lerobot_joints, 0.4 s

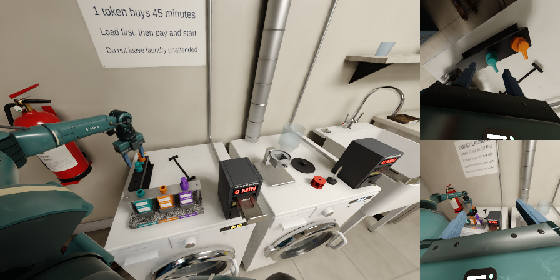R joints 11 55 62 143 -55 75 4, 250 -241 537, 59 80 -7, 81 -59 6, 110. L joints 80 81 -91 81 -90 80 85, 407 557 150, -1 0 -100, 100 -8 -1, 60. Torso joints 501. Base. Head 25 34. Camera 109 37 595, 75 35 -56, 42 -91 0
{"right_j1.pos": 11.5, "right_j2.pos": 54.8, "right_j3.pos": 62.5, "right_j4.pos": 142.7, "right_j5.pos": -54.6, "right_j6.pos": 74.6, "right_j7.pos": 3.8, "right_grip.pos": 100, "left_j1.pos": 80.3, "left_j2.pos": 81.3, "left_j3.pos": -90.7, "left_j4.pos": 80.6, "left_j5.pos": -90.0, "left_j6.pos": 80.4, "left_j7.pos": 84.8, "left_grip.pos": 54, "t1.pos": 500.6, "forward.pos": 0.0, "left.pos": 0.0, "turn_left.pos": 0.0, "pan.pos": 24.9, "tilt.pos": 34.4}

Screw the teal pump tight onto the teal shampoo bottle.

{"right_j1.pos": 11.4, "right_j2.pos": 54.8, "right_j3.pos": 62.4, "right_j4.pos": 142.7, "right_j5.pos": -54.6, "right_j6.pos": 74.6, "right_j7.pos": 3.8, "right_grip.pos": 100, "left_j1.pos": 79.7, "left_j2.pos": 80.8, "left_j3.pos": -90.7, "left_j4.pos": 78.4, "left_j5.pos": -89.8, "left_j6.pos": 79.8, "left_j7.pos": 87.9, "left_grip.pos": 54, "t1.pos": 500.4, "forward.pos": -0.2, "left.pos": -0.1, "turn_left.pos": 0.0, "pan.pos": 24.8, "tilt.pos": 34.4}
